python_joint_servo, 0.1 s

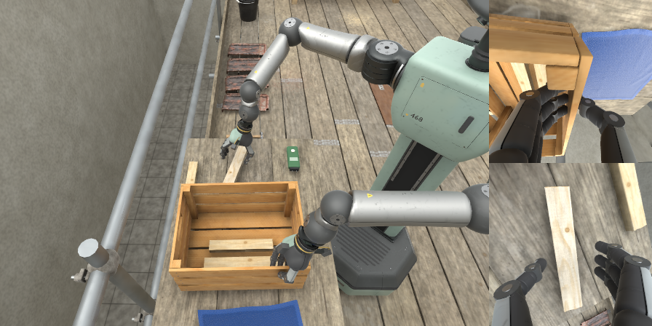R joints 81 90 -104 104 -52 -13 163, 443 -553 79, 27 -8 -96, 44 -88 19, 76, tips 0 -47 145, 23 46 147, 0 46 147, -23 46 147. L joints 94 -3 -104 54 -64 1 17, 695 -80 187, 30 -16 -94, 66 75 9, 4, tips 0 12 144, 23 -9 146, 0 -9 146, -23 -9 146. Torso joints 727. Camera 963 72 1039, -42 -47 -78, -72 69 -2
right.servo_j([1.420, 1.567, -1.823, 1.815, -0.916, -0.232, 2.843])
right.gripper.move(0.076)
right.move_thumb(0.000, -0.047, 0.145)
right.move_index(0.023, 0.046, 0.147)
right.move_middle(0.000, 0.046, 0.147)
right.move_ring(-0.023, 0.046, 0.147)
left.servo_j([1.639, -0.061, -1.807, 0.938, -1.114, 0.014, 0.303])
left.gripper.move(0.004)
left.move_thumb(0.000, 0.012, 0.144)
left.move_index(0.023, -0.009, 0.146)
left.move_middle(0.000, -0.009, 0.146)
left.move_ring(-0.023, -0.009, 0.146)
torso.move(0.727)

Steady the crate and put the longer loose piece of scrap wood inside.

right.servo_j([1.411, 1.563, -1.829, 1.809, -0.899, -0.234, 2.838])
right.gripper.move(0.077)
right.move_thumb(0.000, -0.048, 0.145)
right.move_index(0.023, 0.047, 0.147)
right.move_middle(0.000, 0.047, 0.147)
right.move_ring(-0.023, 0.047, 0.147)
left.servo_j([1.639, -0.060, -1.807, 0.940, -1.115, 0.011, 0.305])
left.gripper.move(0.000)
left.move_thumb(0.000, -0.009, 0.133)
left.move_index(0.023, 0.002, 0.142)
left.move_middle(0.000, 0.002, 0.142)
left.move_ring(-0.023, 0.001, 0.142)
